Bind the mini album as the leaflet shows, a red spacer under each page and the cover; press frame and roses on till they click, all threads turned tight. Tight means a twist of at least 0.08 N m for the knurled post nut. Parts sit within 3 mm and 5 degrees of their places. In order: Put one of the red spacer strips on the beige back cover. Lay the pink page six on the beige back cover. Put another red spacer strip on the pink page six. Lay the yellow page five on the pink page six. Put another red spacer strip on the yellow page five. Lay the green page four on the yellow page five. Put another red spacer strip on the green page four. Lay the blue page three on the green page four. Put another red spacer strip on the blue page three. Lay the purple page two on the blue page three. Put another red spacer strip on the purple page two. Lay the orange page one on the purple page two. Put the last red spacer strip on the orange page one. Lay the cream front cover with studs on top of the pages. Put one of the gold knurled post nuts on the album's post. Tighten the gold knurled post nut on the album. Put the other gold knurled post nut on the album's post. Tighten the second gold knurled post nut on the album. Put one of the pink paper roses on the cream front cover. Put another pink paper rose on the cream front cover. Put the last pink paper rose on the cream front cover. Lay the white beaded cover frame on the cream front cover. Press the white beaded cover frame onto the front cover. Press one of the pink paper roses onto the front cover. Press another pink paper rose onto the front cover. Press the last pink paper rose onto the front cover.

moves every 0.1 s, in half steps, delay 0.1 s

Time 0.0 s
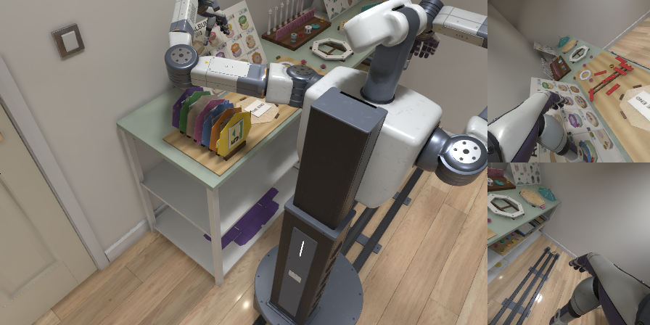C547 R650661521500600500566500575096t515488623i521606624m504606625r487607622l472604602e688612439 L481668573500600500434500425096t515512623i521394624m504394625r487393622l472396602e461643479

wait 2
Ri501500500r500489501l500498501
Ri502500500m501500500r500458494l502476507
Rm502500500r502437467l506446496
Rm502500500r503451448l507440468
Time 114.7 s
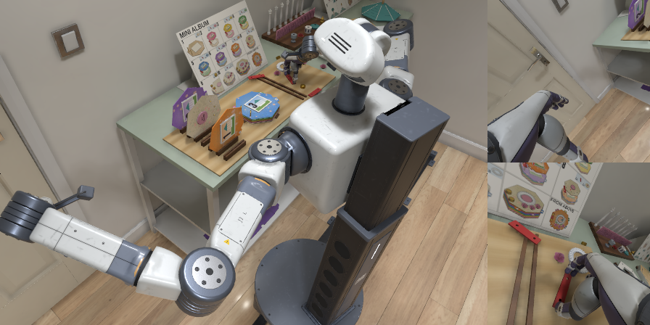C547 R561727597500600500468499595058t514510624i524581625m506584625r490540564l479539558e641651541 L399677360500600500557500418096t515512623i521394624m504394625r487393622l472396602e486652319

R502504500500500498500r500500497l500500498
Rr500500497l500500498
hold
R502500500r500501497l500501498
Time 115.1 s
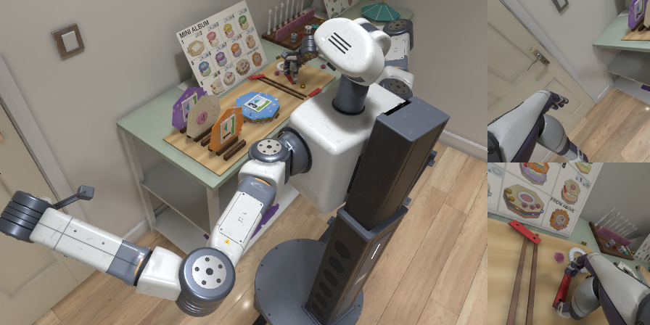C547 R561727597500600501468500595058t514510625i524581625m507584625r490540560l479540555e641651541 L399677360500600500558500418096t515512623i521394624m504394625r487393622l472396602e486652319

R501494498
R496480493r500501498l500501498
R485464481500496500500
R468456460500490500500r499501498l500501498
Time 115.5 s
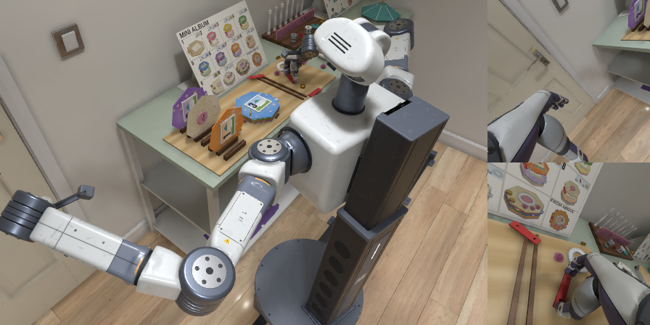C547 R560724596500600500468500595057t514510625i524581625m507584625r490541558l478541553e641650541 L399677361500600500557500418096t515512623i521394624m504394625r487393622l472396602e486652319

R453458439500484500500
R439464422500482500500e484476502
R432468409500480500500
R428470404498478500500
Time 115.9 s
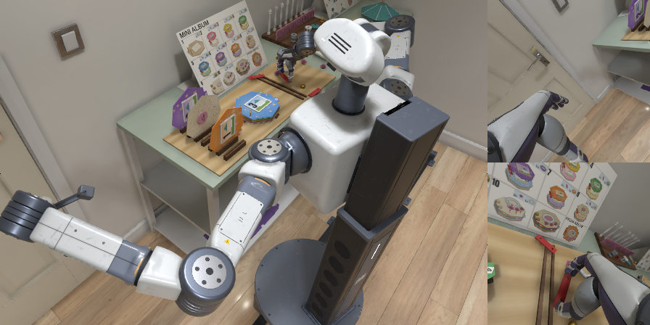C547 R551717584500600501458499591057t514510625i524581625m507584625r490542556l478542551e640647541 L399677360500600500557500418096t515512623i521394624m504394625r487393622l472396602e485652319

R426470404498476500500
R428474404498478500500e451478509
R426478402500478500500e447478510
R426484402500478500500e441480510
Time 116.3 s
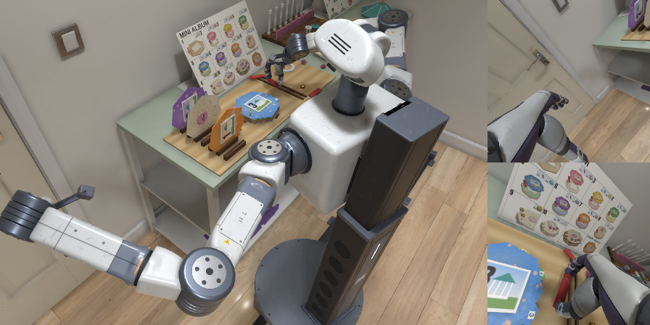C547 R537711565500600500445500584057t514510625i524581625m507584625r490542556l478542551e633643542 L399677360500600500557500418096t515512623i521394624m504394625r487393622l472396602e485653319

R423490401500476500500e434484509
R423494401500476500500e426484507
R426494402500478500500e421486504
R429494406498478500500e420488500
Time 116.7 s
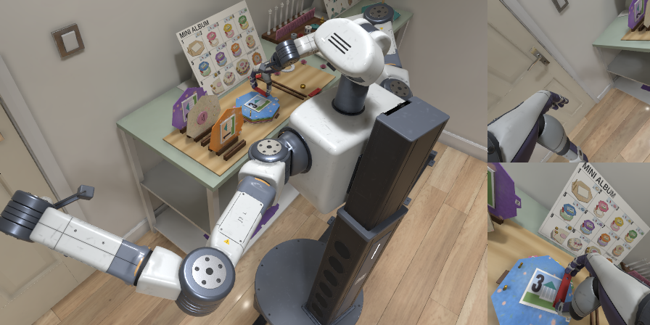C547 R520709543500600501432499573057t514510625i524581625m507584625r490542556l478542551e616639544 L399677360500600500557500418096t515512623i521394624m504394625r487393622l472396602e486652319

R434496413498480500500e425488497
R446496428498484500500
R464498451500490500500
R480498474500494500500
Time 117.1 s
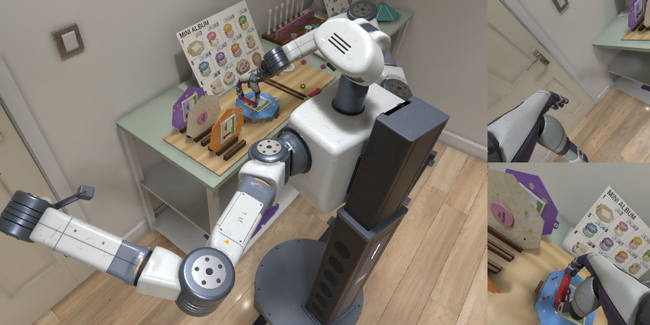C547 R510708529500600500424500565057t514510625i524581625m507584625r490542556l478542551e605637543 L399677360500600500557500418096t515512623i521394624m504394625r487393622l472396602e486652319

R491500490
hold
hold
hold
R498508500
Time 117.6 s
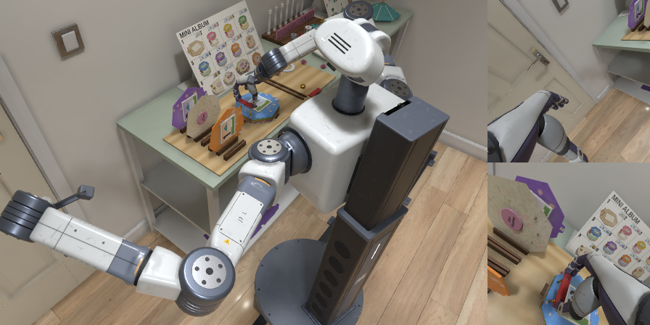C547 R509708527500600500423500564057t514510625i524581625m507584625r490542556l478542551e602637543 L399677360500600500557500418096t515512623i521394624m504394625r487393622l472396602e485652319

R498516500
R496528501500502500500
R496534501
R498538500
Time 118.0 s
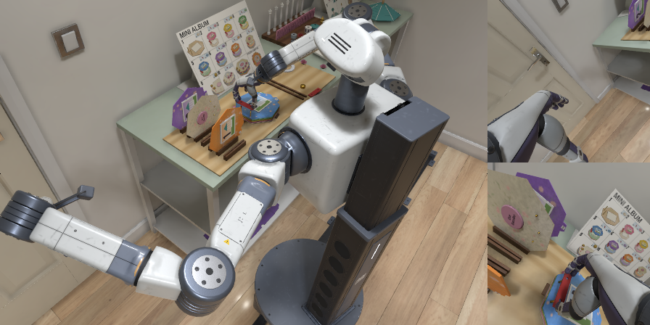C547 R508711527500600500423500564057t514510625i524581625m507584625r490542556l478542551e601639543 L399677360500600500557500418096t515512623i521394624m504394625r487393622l472396602e485652319

R498538500t502515499r500501500
R500534500t502510499i499496500m500496499r500500501l500499501
R500526500t501502500i500503500m500501500r500499506l501498503e492508500
R500514500t501496500i500508500m500505500r500497506l501498507e496498499
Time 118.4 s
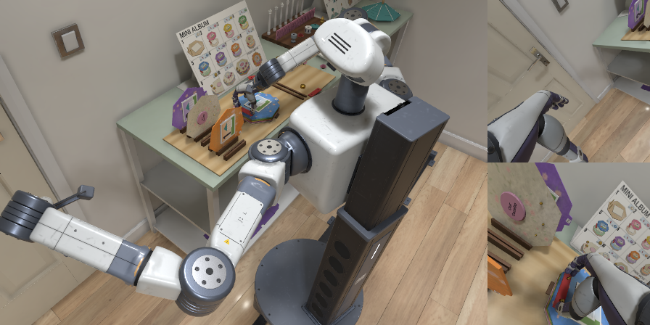C547 R508718527500600500424500565057t514510625i524581625m507584625r490542556l478542551e599643544 L399677360500600500557500418096t515512623i521394624m504394625r487393622l472396602e485652319

Rt501494500m500505500r500499507l500499504e496500499
Rl500500502
Rr500501503l500500502
Rr500500502
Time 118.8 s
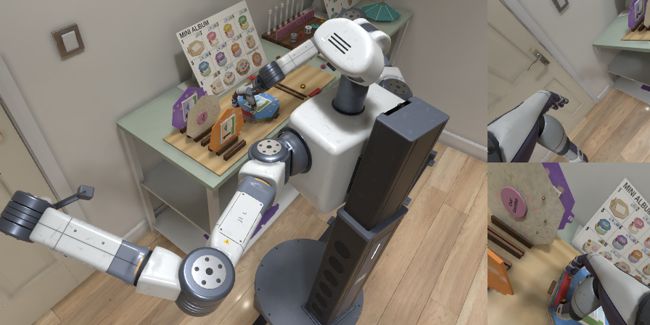C547 R508720527500600500424500565068t515505625i524588625m507589625r490540564l478540557e599644544 L399677360500600500557500418096t515512623i521394624m504394625r487393622l472396602e485652319

hold
Rl501500501
R500494500
R500486500
R500468500t500512500i500488500m500488500
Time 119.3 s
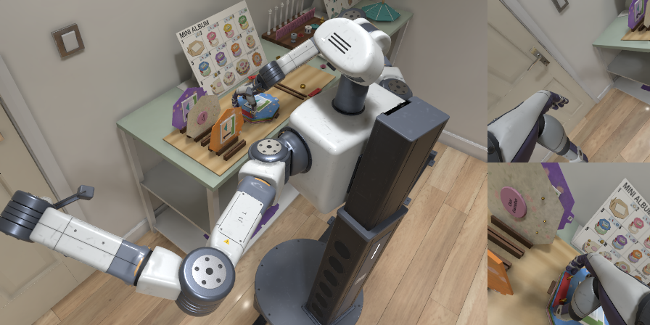C547 R508719527500600500424500565070t515504624i524589625m507589625r490540566l479539559e599644544 L399677360500600500557500418096t515512623i521394624m504394625r487393622l472396602e486652319

R499446496
R495420495t500511500i500488500m500488500
R494400491502500501500t500510500i500488500m500488500e509442486
R483392490t500509500i500488500m500488500e502440483
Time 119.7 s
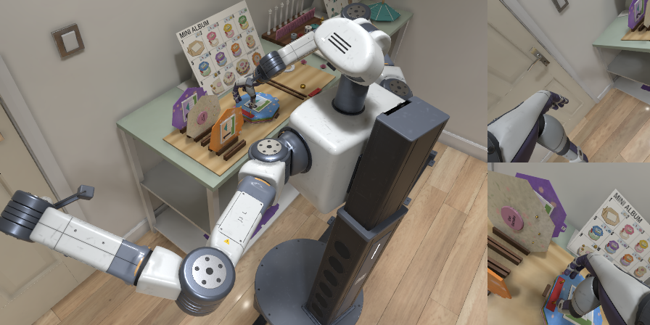C547 R507708527500600500424500565044t515517625i524575625m507576625r490540566l479539559e600639543 L399677360500600500557500418096t515512623i521394624m504394625r487393622l472396602e486652319

R469398491503500503500t500510500i500488500m500487500e489444480
R449414500t500511500i500494500m500494500
R426428509503500503500t500501500i500499500m500499500
R407442516503500503500t500505499i499496499m500496499r500500499
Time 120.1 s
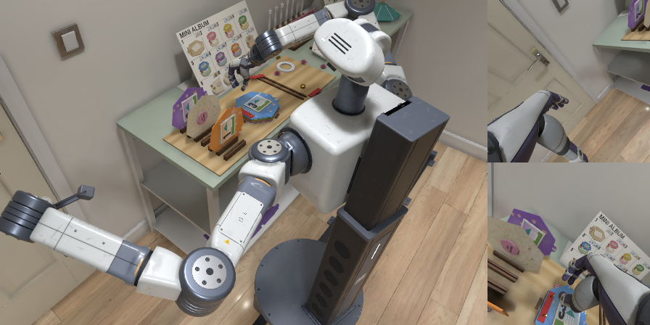C547 R498687526498600502424497565019t515529625i524563626m507563626r490540566l479539559e596627539 L399677360500600500558500418096t515512623i521394624m504394625r487393622l472396602e486652319

R395450518503500503500t500504500i500498500m500498500r500500499
R391456515503500503500t500505499i500498499m500498499e415492469
R393462508503500505500t499502500i500501500m500501500r500500501e413494463
R397470491503500505500e414496458
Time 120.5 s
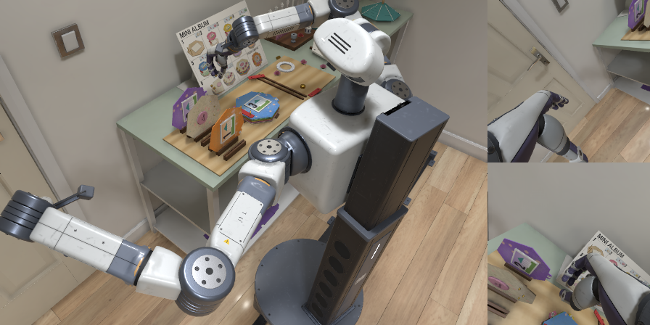C547 R477678529496600504424494565012t515533624i524560625m507561625r490540566l479539559e579625533 L399677360500600500557500418096t515512623i521394624m504394625r487393622l472396602e486652319

R404478469505500505500
R416490450
R431500440503500503500
R448504444503500503500
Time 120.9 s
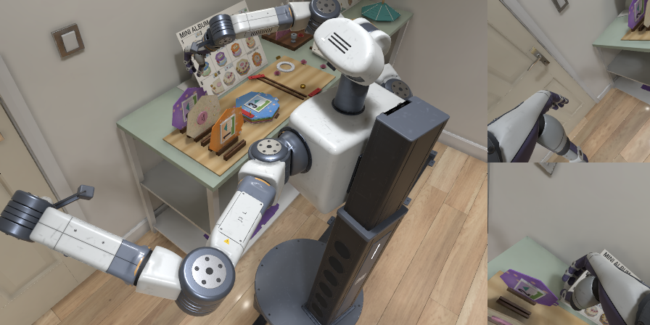C547 R462675522494600506424492564013t515533624i523561625m507561625r490540566l479539559e567626526 L399677360500600500557500418096t515512623i521394624m504394625r487393622l472396602e486652319

R466502461
R480500478
R492500492500500502500
hold
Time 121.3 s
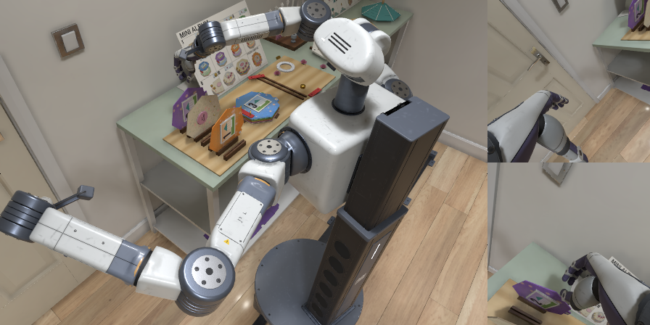C547 R456676515493599507424490564013t515533624i523561625m507561625r490540566l479539559e559627520 L399677360500600500557500418096t515512623i521394624m504394625r487393622l472396602e486652319

hold
R502508500e499514506
R501520498e498526511
R503536497e498540517
